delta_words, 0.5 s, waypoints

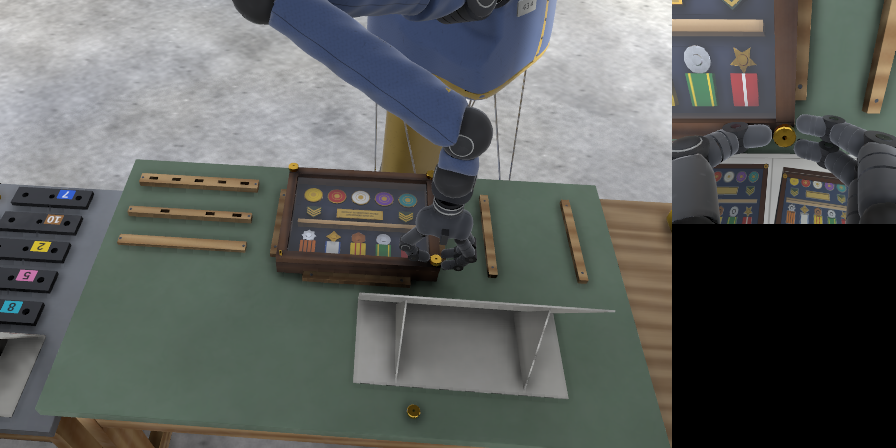R 225 1031 735, 1 100 1, 99 -1 -13, 25, tips 0 -25 158, 15 22 160, -15 23 161. Base. Camera 1094, 1 78 63, 100 -1 0

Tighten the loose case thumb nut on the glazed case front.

R left 1 down 1 near 1 ccw 53 close 1t500500500i500499500m500500500 B500500500
